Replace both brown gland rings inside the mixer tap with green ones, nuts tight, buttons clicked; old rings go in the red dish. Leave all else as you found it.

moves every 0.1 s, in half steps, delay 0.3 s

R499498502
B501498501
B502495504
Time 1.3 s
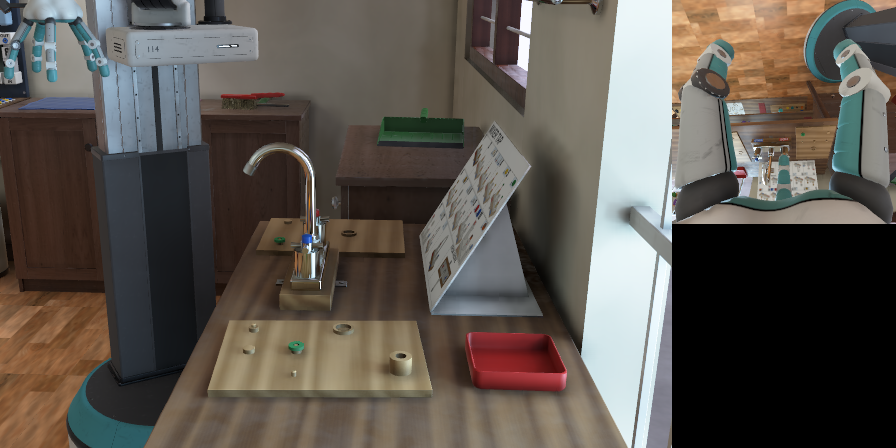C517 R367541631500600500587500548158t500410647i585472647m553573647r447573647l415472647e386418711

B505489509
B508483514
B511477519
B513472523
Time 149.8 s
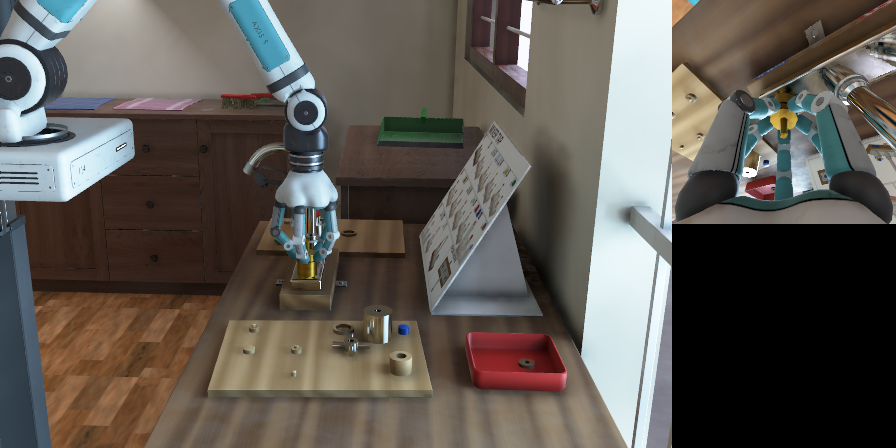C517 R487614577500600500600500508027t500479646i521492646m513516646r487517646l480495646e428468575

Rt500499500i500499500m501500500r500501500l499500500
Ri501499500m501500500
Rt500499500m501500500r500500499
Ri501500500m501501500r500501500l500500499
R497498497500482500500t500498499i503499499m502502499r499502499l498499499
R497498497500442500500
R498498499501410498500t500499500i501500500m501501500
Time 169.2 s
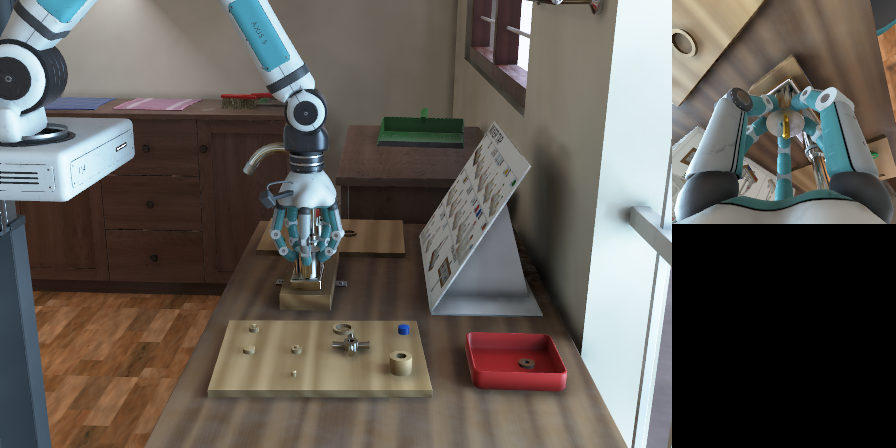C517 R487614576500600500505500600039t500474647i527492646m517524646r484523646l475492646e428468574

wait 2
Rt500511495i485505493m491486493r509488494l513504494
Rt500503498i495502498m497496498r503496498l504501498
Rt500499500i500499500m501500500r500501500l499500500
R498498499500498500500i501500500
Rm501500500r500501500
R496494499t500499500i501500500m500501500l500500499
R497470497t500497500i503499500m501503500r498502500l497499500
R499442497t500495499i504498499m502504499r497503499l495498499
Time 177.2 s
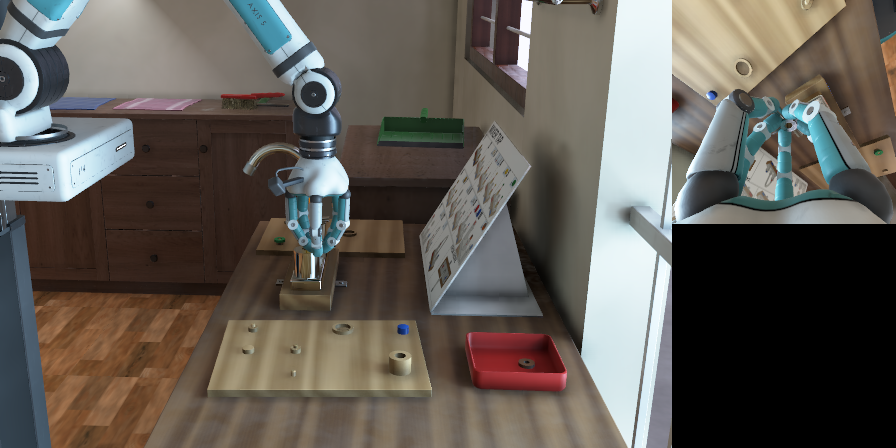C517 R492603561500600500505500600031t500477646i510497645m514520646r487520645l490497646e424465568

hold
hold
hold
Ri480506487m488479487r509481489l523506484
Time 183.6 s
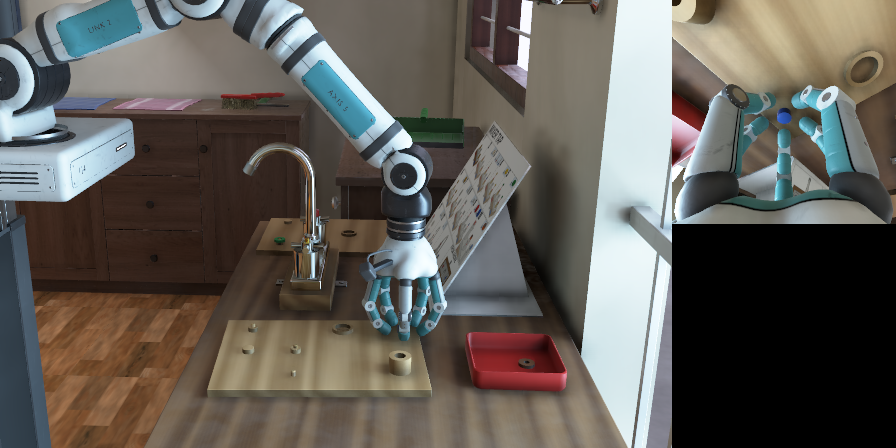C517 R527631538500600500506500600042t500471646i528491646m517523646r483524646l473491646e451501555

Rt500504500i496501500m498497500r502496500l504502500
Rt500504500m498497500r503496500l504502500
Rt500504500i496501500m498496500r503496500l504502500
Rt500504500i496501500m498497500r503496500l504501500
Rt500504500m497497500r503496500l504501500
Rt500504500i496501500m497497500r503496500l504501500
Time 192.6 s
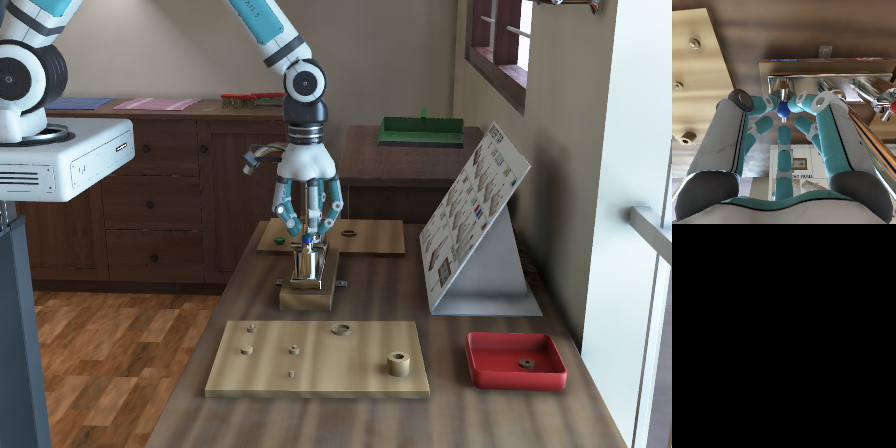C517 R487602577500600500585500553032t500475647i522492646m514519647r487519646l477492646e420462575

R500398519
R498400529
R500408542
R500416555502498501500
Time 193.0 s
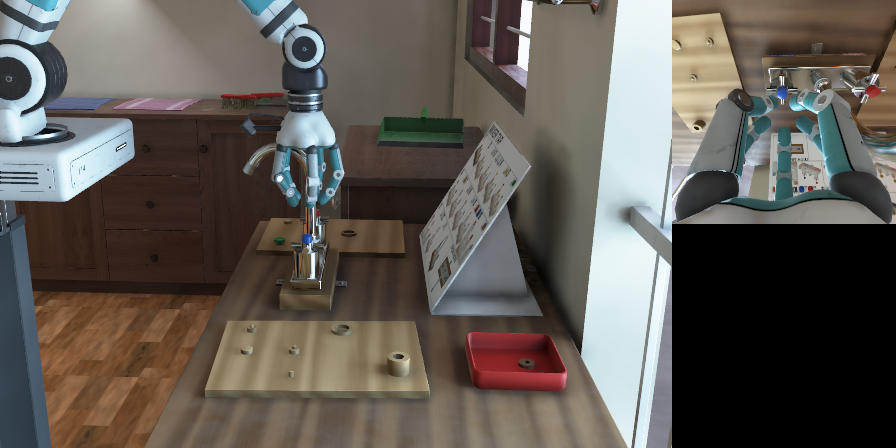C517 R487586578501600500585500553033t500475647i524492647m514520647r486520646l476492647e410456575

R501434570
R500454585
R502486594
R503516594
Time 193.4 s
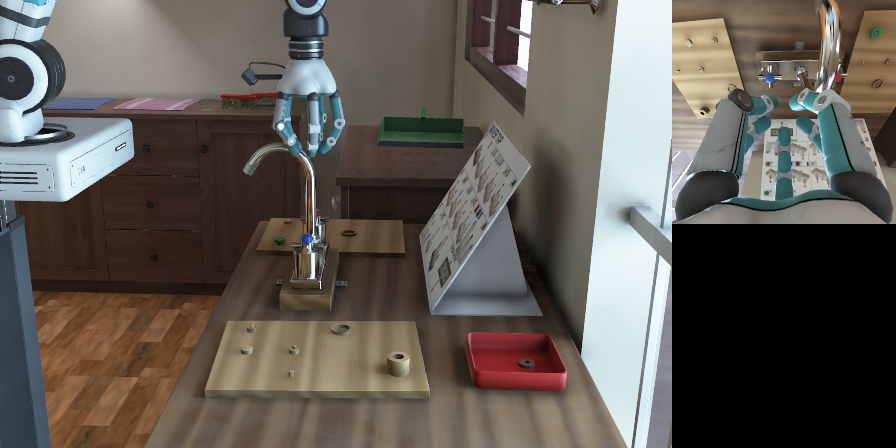C517 R488566587501600500585500553034t500475647i524492647m514520647r486520646l476492647e400452576

R503546584
R502568568
R498582548
R498584531
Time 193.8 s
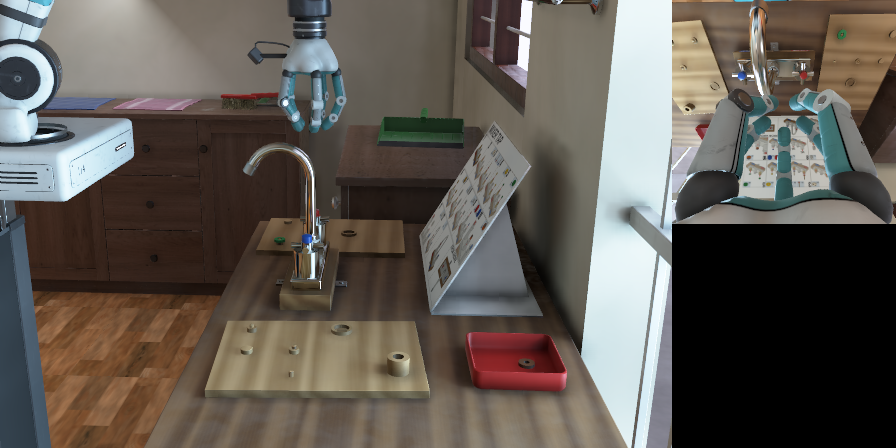C517 R489563607500600500585500553034t500475647i524492647m514520647r486520646l476492647e401453581

R497568514501498498500
R497546503
R498520499
R499504497
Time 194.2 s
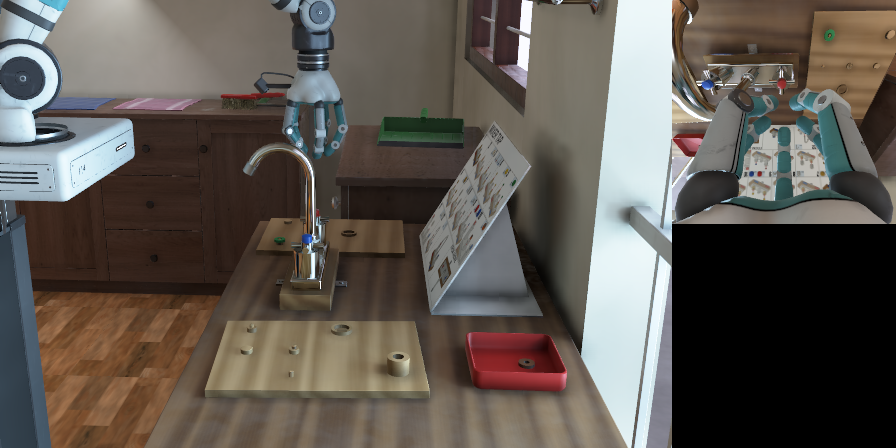C517 R489579619500600500585500553034t500475647i524492647m514520647r486520646l476492647e411458588

hold
hold
hold
R498518495
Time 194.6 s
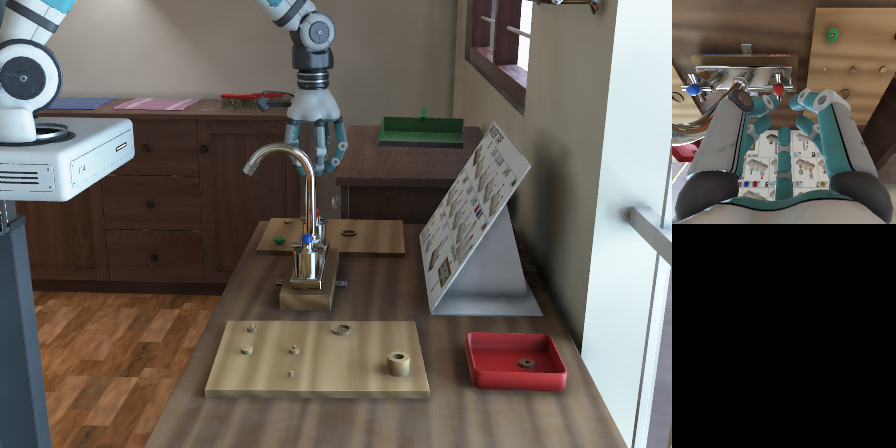C517 R489585619501600500584500554034t500475647i524492647m514520647r486520646l476492647e414460590

R499540491
R498562487
R499570485
R498566489501500503500
R496552494
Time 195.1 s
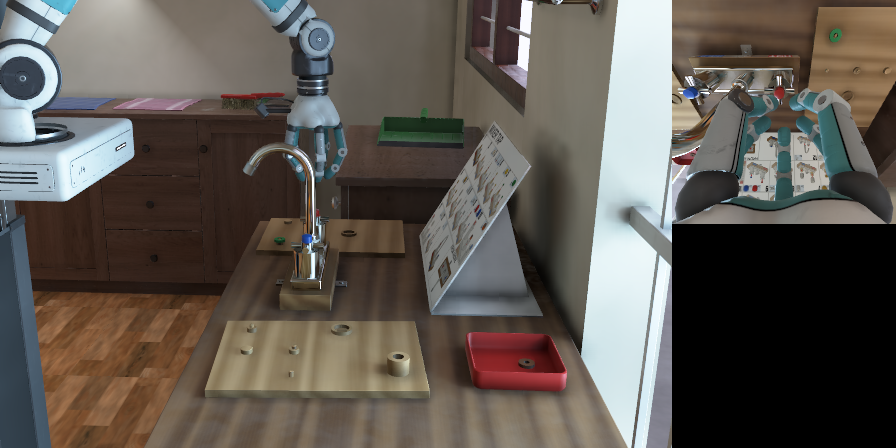C517 R489590618501600500584500554034t500475647i524492647m514520647r486520646l476492647e416461590

R497534497
R496520499
hold
hold
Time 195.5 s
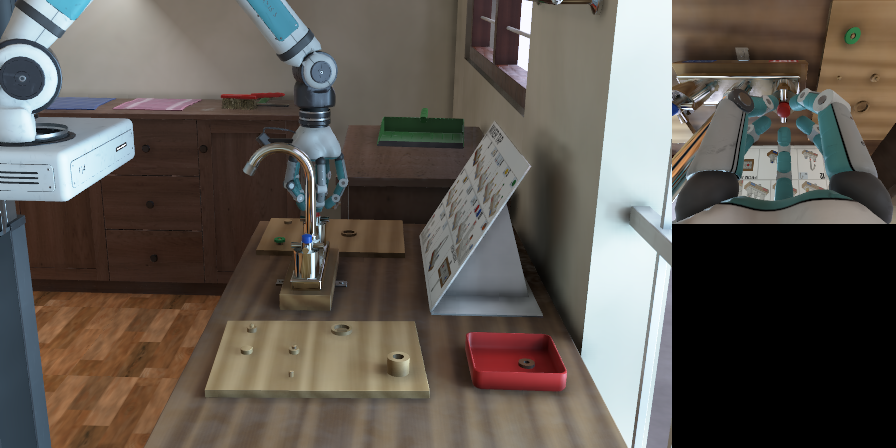C517 R489604617499600500584501554034t500475647i524492647m514520647r486520646l476492647e424467592

R499498497
hold
hold
hold
Rt500505500i497501500m498497500r501497500l503501500
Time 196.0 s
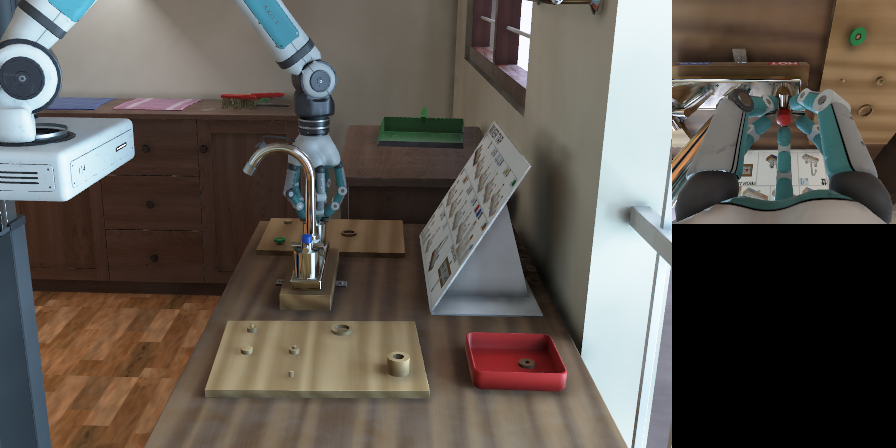C517 R489606617499600500584500554033t500475647i524492647m514520647r486520646l476492647e425468592

Rt500506500i495502500m497496500r502496500l504502500
Rt500506500m497495500l505502500
Rt500506500i495502500m497495500r503496500l505502500
Rt500506500i495502500m497495500r503496500l505502500
Rt500506499i495502500m496495499r503496500l505502500
Rt500506499i495502500m496495499r503496500l505502500
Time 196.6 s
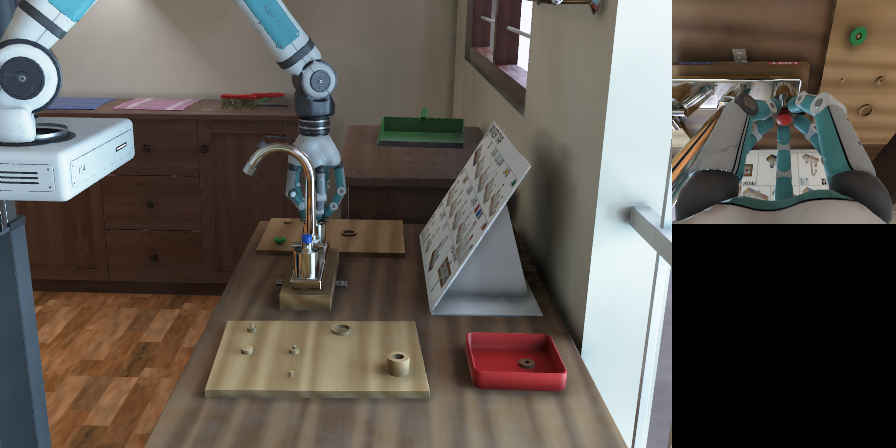C517 R489606617499600500584500554024t500481647i520493647m512516647r487517646l480493647e425468592

Rt500501499i495502500m499499500r503496500l505502500
Ri494502500r501500500l501500500
Rt500507497i493502496m495493496r504494496l507502496
Rt500515492i483506488m488484488r511486489l517505489
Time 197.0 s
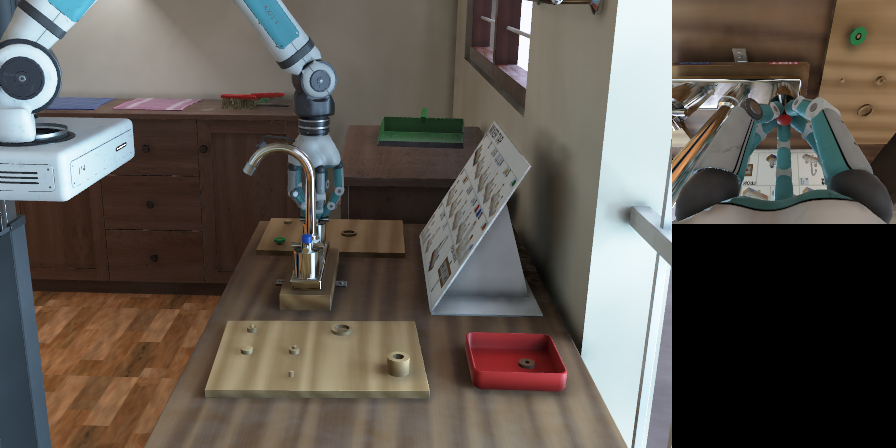C517 R489606617499600500584500554015t500486648i515495647m509513647r490513647l485495647e425468592

Rt500522487i474509479m483476480r516477481l527509481
Rt500522485i473509478m482475478r518476479l528509479
hold
Ri475509481
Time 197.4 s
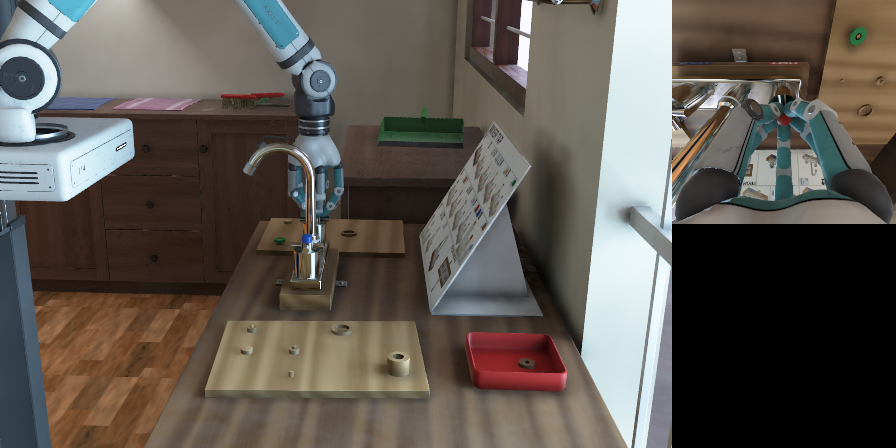C517 R489606617499600500584500554013t500487647i513496647m508512647r491512646l486495646e425468592

Rt500520487i475510481l527507480
Rm482476479
R498494499
R498488499
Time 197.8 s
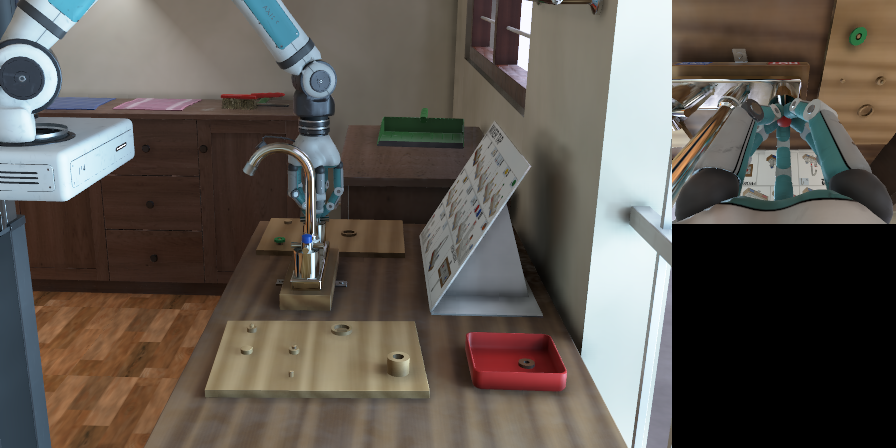C517 R489606616499600500584500554011t500488646i511495646m508511646r490512646l487497646e425468592

R498478499501506498500
R500468500500518500500
R511470512500528500500
R531484534500534500500
R545504547500536500500
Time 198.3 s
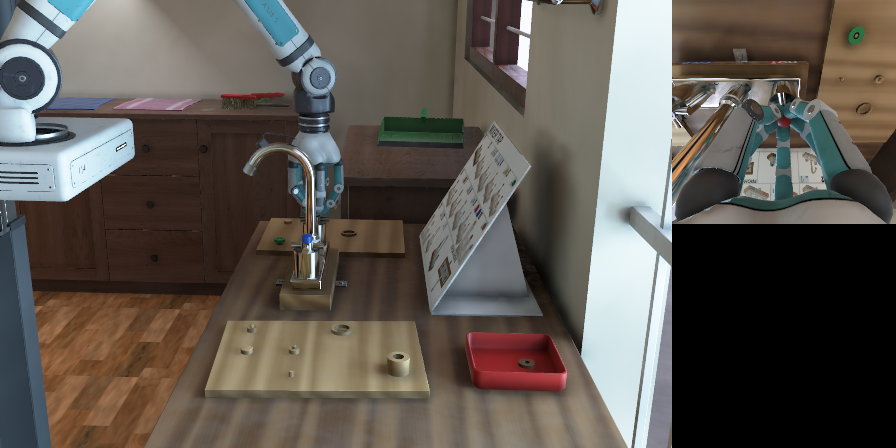C517 R489604617500600500585500553011t500488646i511495646m508511646r490512646l487497646e424467592

R550522551500538500500i476511481m481477479r519478479l527506480
R546534550500538500500
R543542547501538498500
R542546544501538498500
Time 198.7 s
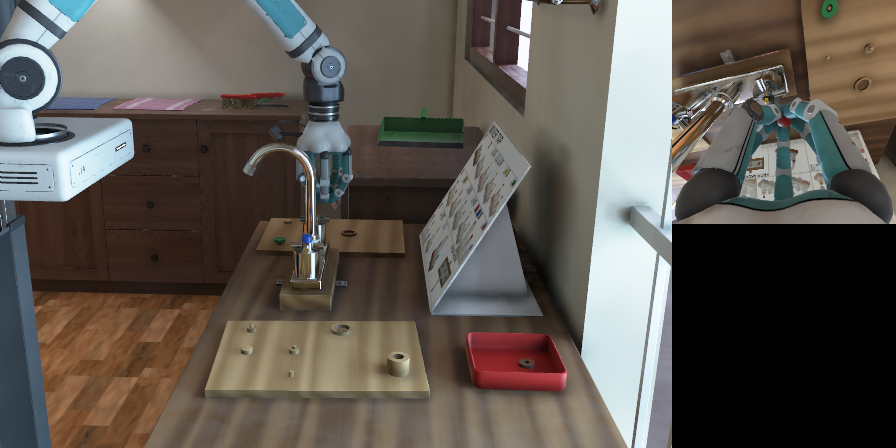C517 R495601623500600500595500531011t500488646i511495646m508511646r490512646l487497646e426469595

R540550543501536498500
R537554540501536498500
R534558537501538498500
R528558531501538498500
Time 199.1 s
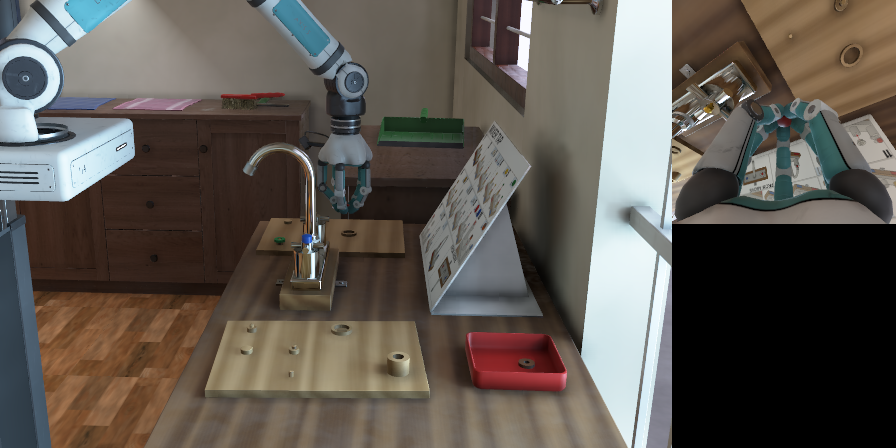C517 R506610633500600500600500503011t500488646i512496646m508512646r490512646l487497646e435481601

R517556519501538498500
R508546509501528498500
R501532503503514499500
R500518500
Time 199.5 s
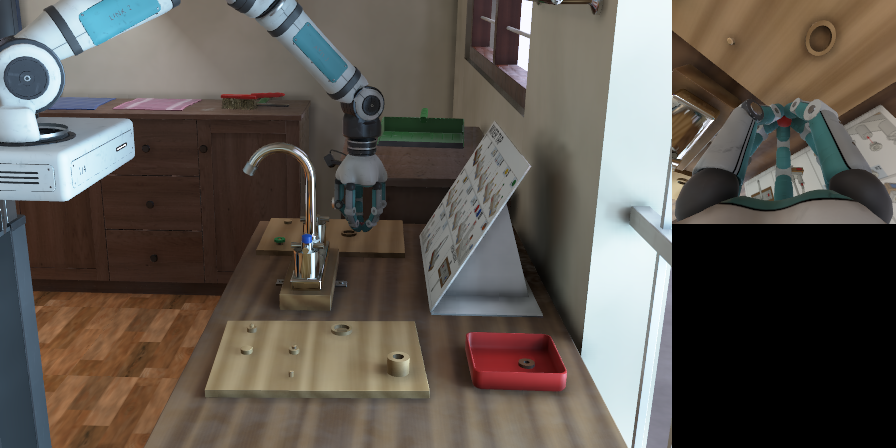C517 R513623642500600499597500476011t500488646i512496646m508512646r490512646l487497646e442495607

hold
R497500497500500500500
hold
Ri476511481m481476478r520478478
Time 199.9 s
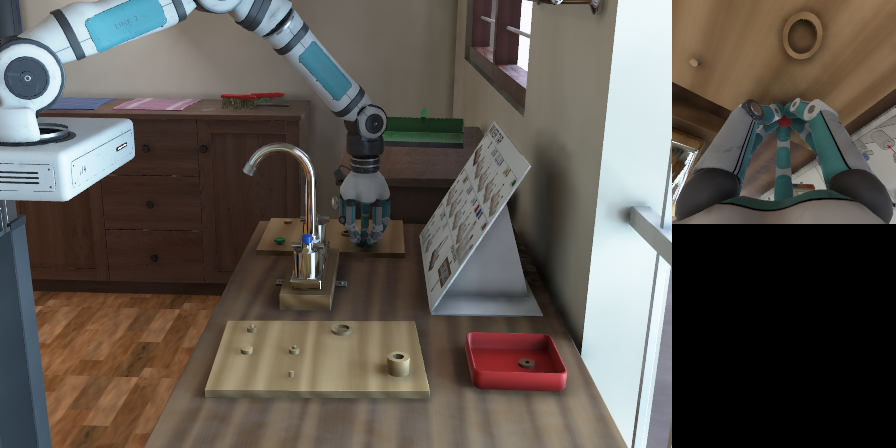C517 R515631643500600500593500463011t500488646i512496646m508512646r490512646l487497646e445501609

hold
hold
Rr521479479
R498498499t500513492i484508489m487484487r514485488l519504488
Rt500503499i496502498m497496498r504496498l505501498
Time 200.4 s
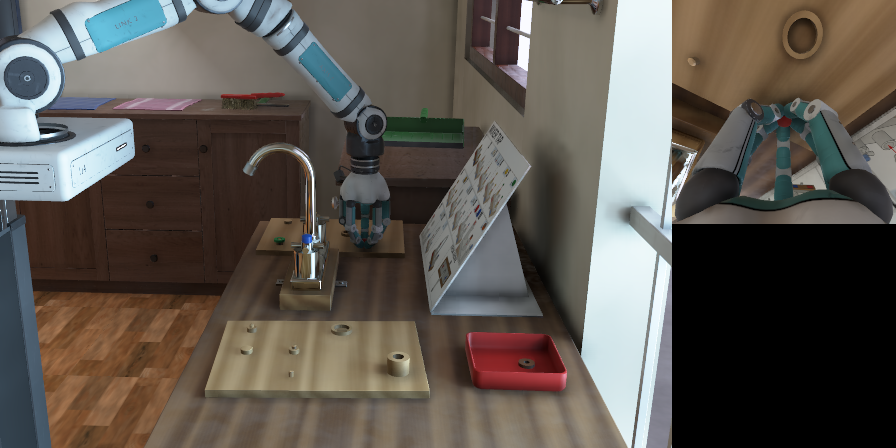C517 R515631643500600500593500463011t500488646i512496646m508512646r490512646l487496646e445501609

Rt500499500i501500500m500501500r499500500l499500500
R499500497500498500500
R499500497t500500499i500500499m500500499r500500499l500500499
Rt500500499i500500499m500501499r500500499l500500499
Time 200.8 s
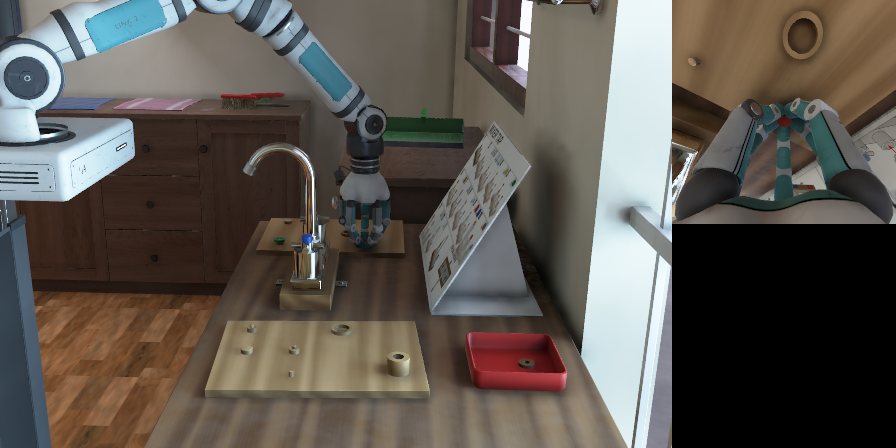C517 R515631643500600500593500463012t500488646i512496646m508512646r490512646l486496646e445501609

Rt500497499i503499499m502503499r498503499l497499499
Rt500491500i508497500m505506500r496507500l493497500
R498490499t500485500i512496500m508510500r493511500l488496500
R496466499t500481500i512496501m508510501r493511501l488496501
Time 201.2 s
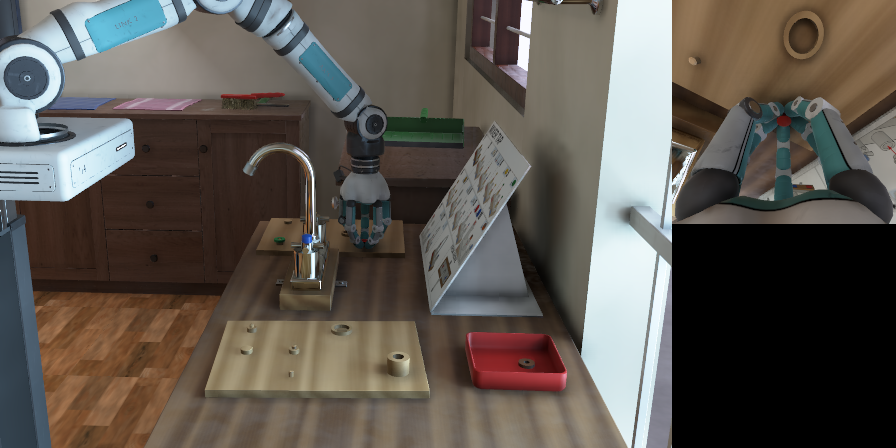C517 R515631643500600500593500463016t500486646i514495646m509513646r489513646l484496646e445501609

R492438493t500487500i511497501m506508501r494509501l490496501
R479418480t500495501i507498501r497504501
R466412465t500501501r499501500
R454414455l499500500
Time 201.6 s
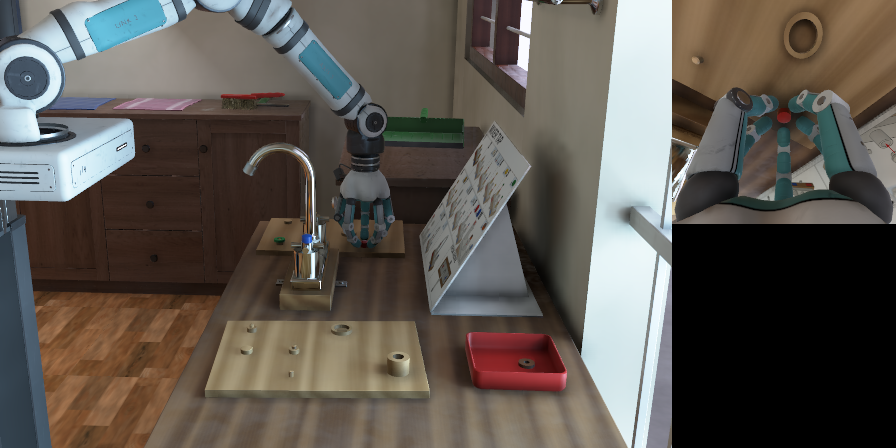C517 R515629643500600500593500463039t500472646i524492646m516521646r484522646l475492646e444500609

R446424448
R440434441
R435446435
R432460432
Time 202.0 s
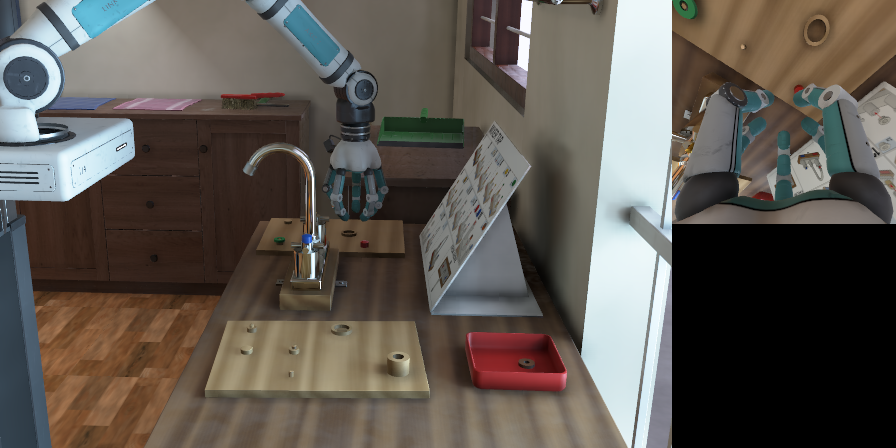C517 R508611637500600500593500464048t500468647i530490647m519526647r481526647l469490647e436483603

R437486438
R461526461
R484554484
R497550497
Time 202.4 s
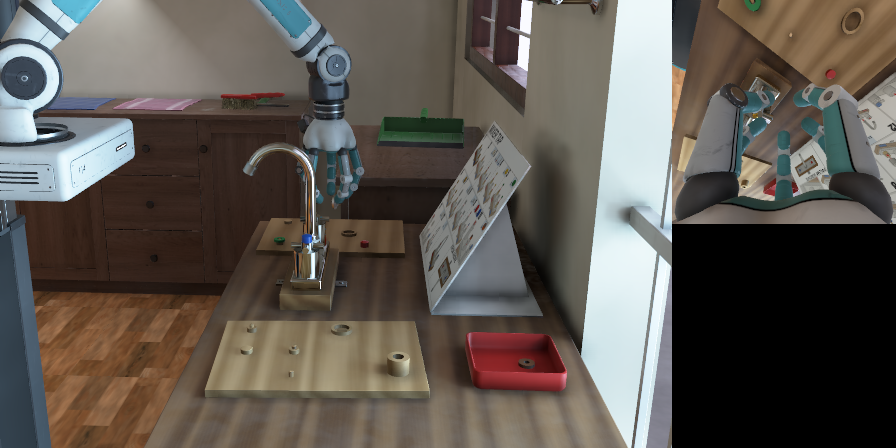C517 R495600624500600500593500463048t500468647i530490647m519526647r481526647l469490647e424468595

R498528499500502500500
hold
hold
hold
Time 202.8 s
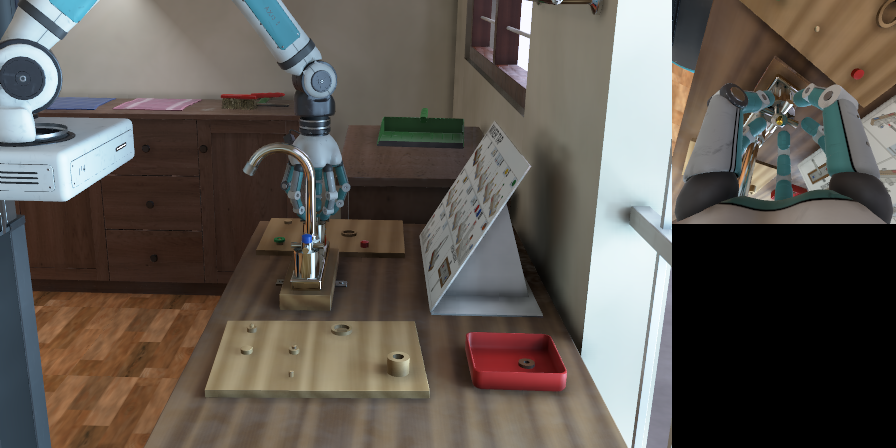C517 R490608619500600500593500464048t500468647i530490647m519526647r481526647l469490647e426469594

hold
hold
R499498497500486500500
R497498497500472500500
R496498499500478500500
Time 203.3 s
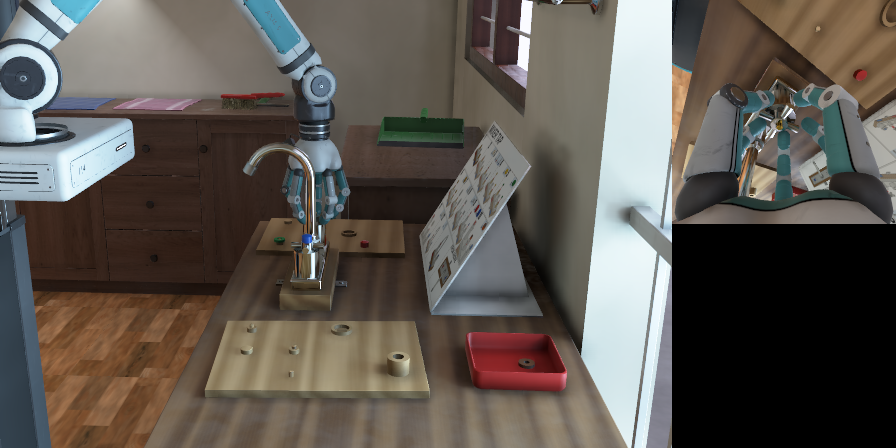C517 R490609619500600500593500463048t500468647i530490647m519526647r481526647l469490647e426470594

hold
hold
hold
hold
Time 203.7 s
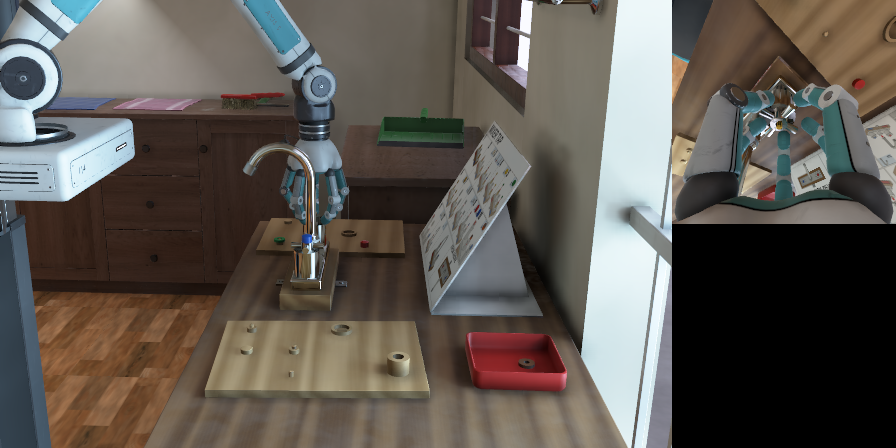C517 R489609619500600500597500475048t500468647i530490647m519526647r481526647l469490647e426470594

Rt500504500i497501500m498497500r502497500l504501500
Rt500505500i495501500m497496500r503496500l505502500
Rt500505500m497495500l505502500
Rt500505500i495502500m497495500r503496500l505502500
Rt500505500i495502500m497495500r503496500l505501500
Rt500505500i495502500m496495500r503496500l506501500
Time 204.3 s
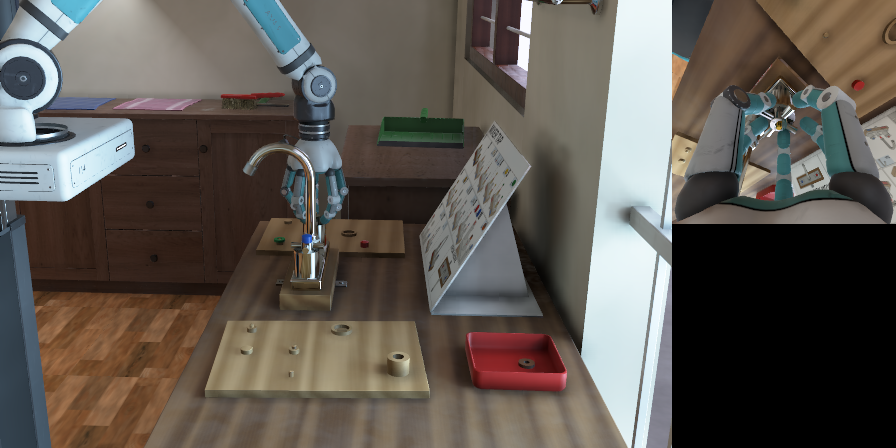C517 R489609619500600500597500475041t500472647i528491647m517523647r483523647l473491647e426470594

Rt500505500i499500500m496495500r501500500l501500500
Rt500505500m496495499
Rt500505500m496495499l500500499
Rt500506500m496495500
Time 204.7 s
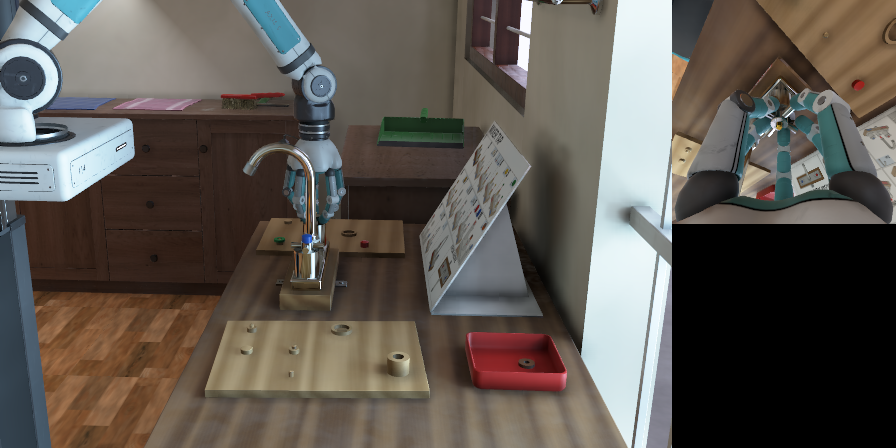C517 R489609619500600500597500475031t500478647i524492648m513518647r485521647l476492648e426470594

Rt500506499m497496500
Rt500506500m497496500
Rt500505500m496495500
Rt500501500
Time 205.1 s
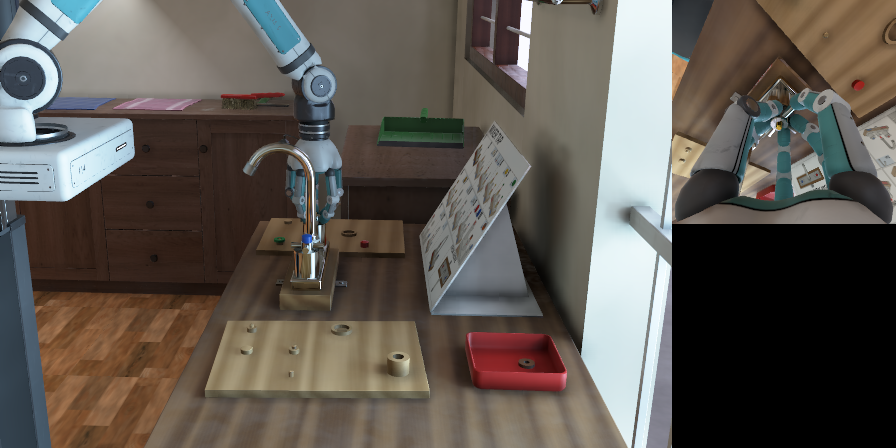C517 R489609619500600500597500475022t500484647i524492647m509512647r484521647l475492647e426470594

Rt500503498i495502498m497496497r503496498l506501498
Rt500510494i486505493m492489491r509488493l515504493
Rt500516490i478507488m487483485r514481488l523507488
Rt500517489i476508486m486481483r515481487l525507486
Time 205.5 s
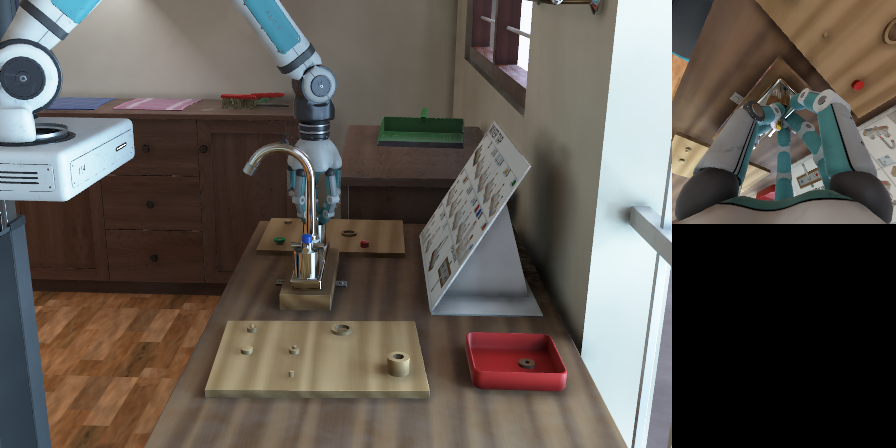C517 R489609619500600500597500475018t500487647i524492647m507509648r484521647l475493647e426470594

Ri477507487
hold
hold
R499484497l524505486
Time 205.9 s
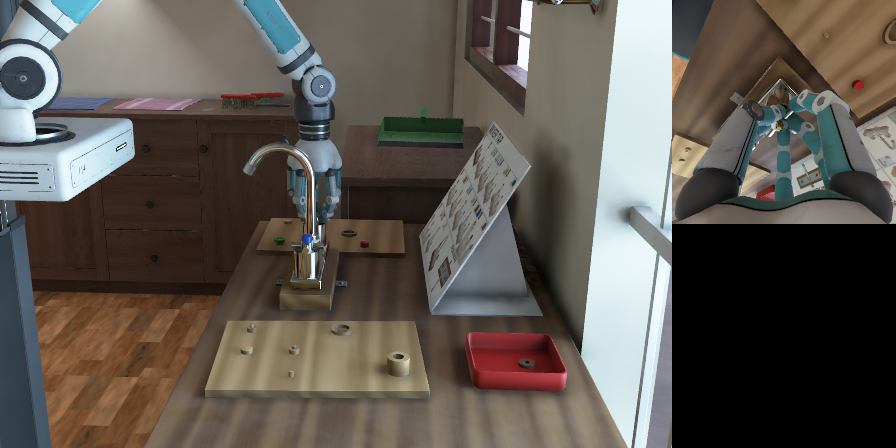C517 R489609619500600500597500475014t500490646i522493646m506508646r486519646l477494646e426470594

R499464497
R501436503
R507422511
R526454541
R546502569
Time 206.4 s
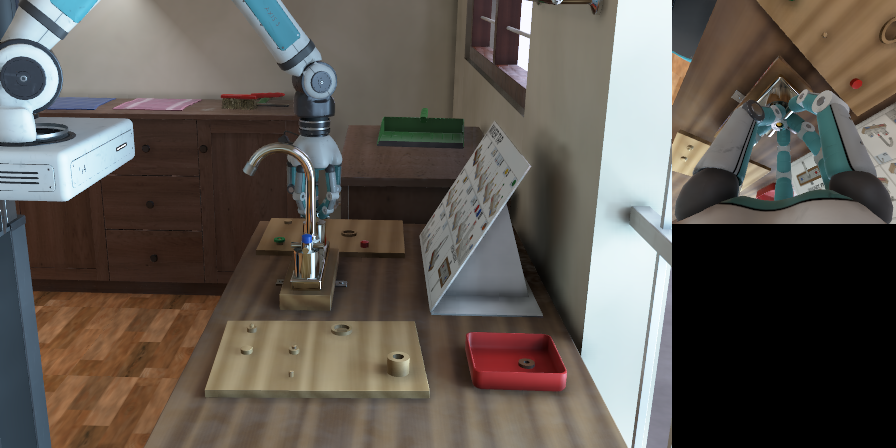C517 R490606619500600500597500475013t500490646i522493646m506508646r486519646l477494646e425468594

R556534583
R556542583
R554546578
R550548576
